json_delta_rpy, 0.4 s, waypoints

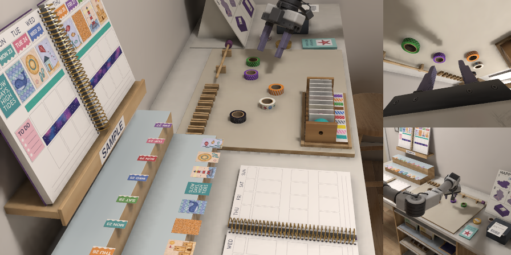R 745 -135 91, 28 44 -86, -89 45 -6, 54. Camera 442 1105 647, 35 -77 -53, -93 -37 -8

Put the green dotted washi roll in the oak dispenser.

{"arm": {"position": {"x": 64.7, "y": -66.3, "z": -35.4}, "rotation": {"roll": 11.5, "pitch": -1.9, "yaw": -13.8}}}
